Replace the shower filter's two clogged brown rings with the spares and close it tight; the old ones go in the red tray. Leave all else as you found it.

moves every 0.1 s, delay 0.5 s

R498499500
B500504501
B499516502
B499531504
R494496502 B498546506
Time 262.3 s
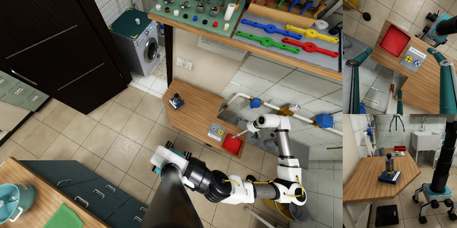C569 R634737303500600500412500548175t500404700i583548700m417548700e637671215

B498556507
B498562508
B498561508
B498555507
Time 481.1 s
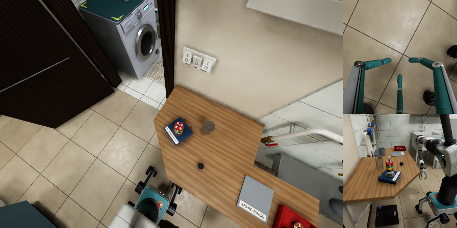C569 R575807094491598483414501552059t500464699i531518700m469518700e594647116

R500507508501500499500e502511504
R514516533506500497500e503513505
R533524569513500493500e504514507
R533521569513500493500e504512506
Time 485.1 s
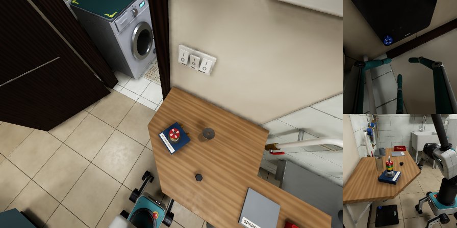C569 R587812265529564571478432570059t500464699i531518700m469518700e554720135

R493518496502515513500e467510521
R492516496501512510500e473507518
R492513496501509508500e479505514
R494509497500506506500e486503511
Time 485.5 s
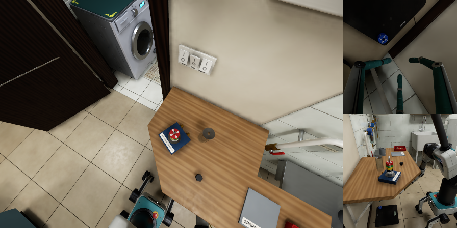C569 R592815270538565566509426567059t500464699i531518700m469518700e538729144

Re492502507
hold
R499499500500501500500
hold
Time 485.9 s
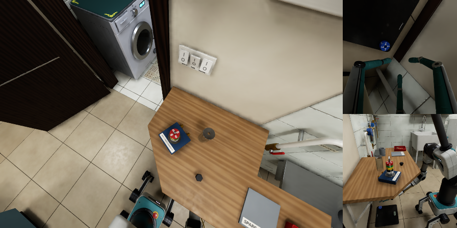C569 R591821268539569561532428561059t500464699i531518700m469518700e527733150

hold
hold
Rt500496500i503501500m497502500
Rt500491500i508504500m492505500
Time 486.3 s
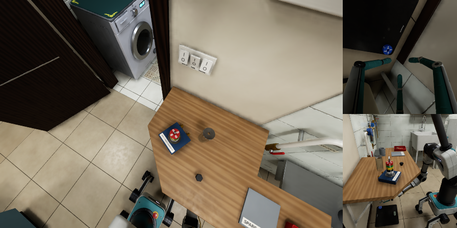C569 R590824267538571559539429559059t500464699i531518700m469518700e523734152

Rt500486500i512507500m488507500
Rt500484500i514508500m486508500
Rt500483500i515509500m485509500
Rt500483500i515509500m485509500
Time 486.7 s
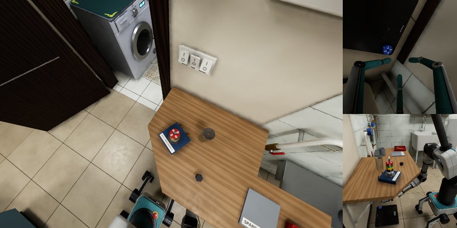C569 R590824267539571559539429559059t500464699i531518700m469518700e522734152

Rt500483500i515509500m485509500
Rt500484500i515508500m485509500
Rt500484500i515508500m485509500
Rt500484500i515508500m485508500
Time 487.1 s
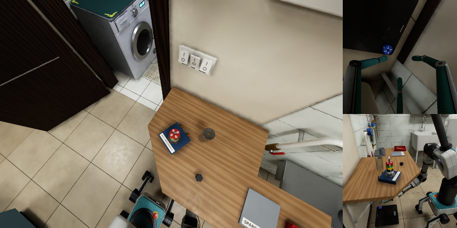C569 R590824267539571559539429559087t500450699i543525700m457525700e522734152

Rt500483500i515509499m485508499
R499499500500499500500t500488500i510506499m489506499
R499501501500498501500m495503500
R499504503501497502500e505499506
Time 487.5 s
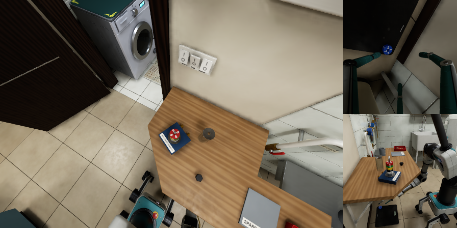C569 R590824267539571559539429559133t500427700i563536700m437536700e522734152

R499508506502496502500e503499511
R498511509503494503500e501500516
R498512511504493503500e502500518
R499511514505493502500e504499521
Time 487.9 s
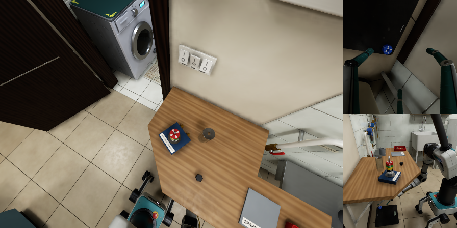C569 R590824267539571559539429559175t500405700i582547699m418547699e522734152

R499511516507493501500e505498523
R502509518509494500500e505498525
R504507518510496498500e505497526
R507505517510498497500e505497527
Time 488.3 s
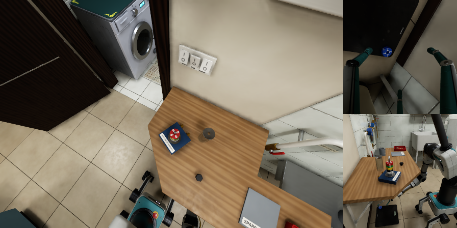C569 R589826269535571562538429560175t500404700i583548699m417548700e523734154

R510503515510501495500e505496527
R511502514509504493500
R512503510507506492500
R512503507504507492500
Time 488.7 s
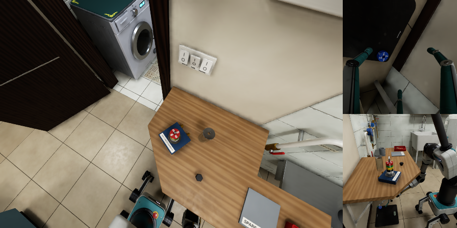C569 R589830274528567569535426557175t500404700i583548699m417548700e524734160

R512503503502508493500e505495522
R510503502501508494500e504496519
R508503501500508495500e505496515
R505503500499506496500e504497513
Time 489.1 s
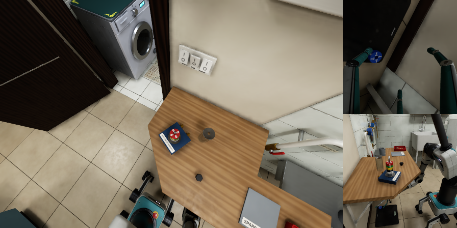C569 R592832280531557576531418548175t500404700i583548699m417548700e525733168

R504502499e503497510
R502499499499502499500e503497507
Re503498505
hold
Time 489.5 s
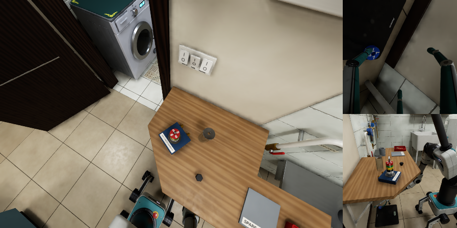C569 R597833282541551576528414543175t500404700i583548699m417548700e526731174

hold
hold
hold
R496491502
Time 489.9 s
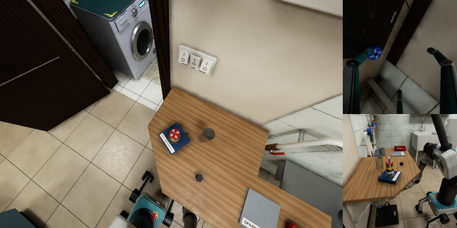C569 R598834281547550573527413542175t500404700i583548699m417548700e526731177

R496487500500500499500
R499485500
R505486499
R509489504
R512494507
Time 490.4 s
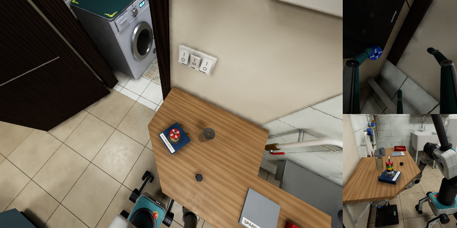C569 R599834281547550573528414542175t500404700i583548699m417548700e526731177

R514496511
R515499509
R512499505
hold
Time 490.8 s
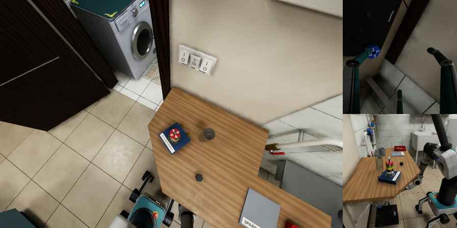C569 R599831282547550573527413542175t500404700i583548699m417548700e519731178

hold
hold
hold
hold
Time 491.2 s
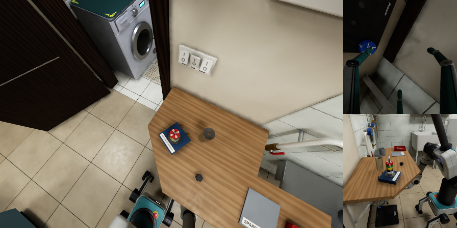C569 R603830284547550573527413542175t500404700i583548699m417548700e524730181

R498497502
R498499503
R500501502e521494502
R501502499e523493502
R501503497e521493503
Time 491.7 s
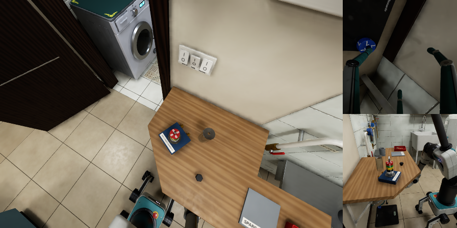C569 R605831285548550572527413542175t500404700i583548699m417548700e528729181

R499502498
R499500499
R500500498
R500499499
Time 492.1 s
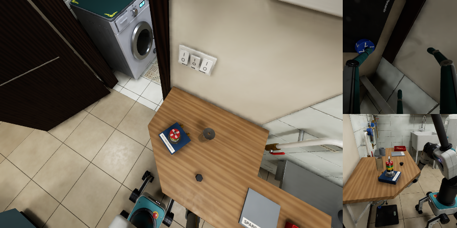C569 R604831286548550573527413542175t500404700i583548699m417548700e531728182

R499499499
R499499499
hold
R499496499t500497499
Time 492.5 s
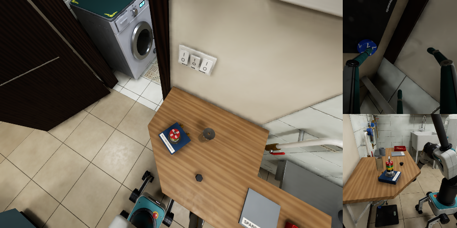C569 R605833285548550572527413542175t500404700i583548699m417548700e536726182

Rt500496498
Rt500495498
Rt500495498
hold
